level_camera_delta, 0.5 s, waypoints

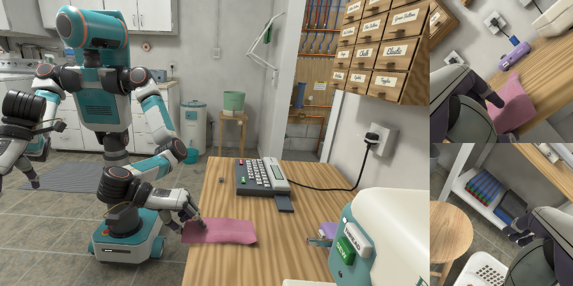R -458 313 431, 0 100 0, -6 0 -100, 93, tips 15 -10 122, 21 103 119, 4 105 123, -13 105 119, -28 101 98. L -44 396 437, 54 84 -3, -84 54 5, 15, tips 15 -27 122, 15 -78 123, 6 -36 87, -9 -31 78, -18 -32 70. Camera 402, 1 35 94, 100 -4 0

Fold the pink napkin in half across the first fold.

R500500500 L496498501500500500497t500493500i500493500m500500500r500499500l501500500
